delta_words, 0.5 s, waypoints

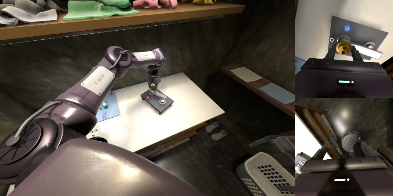R 407 401 42, 0 100 0, 3 0 -100, 110. L 41 557 577, 0 100 0, 79 0 -62, 49. Base. Camera 695, 0 77 64, 100 0 0

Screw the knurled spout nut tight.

R right 0 L down 1 cw 63 close 9 B500500500
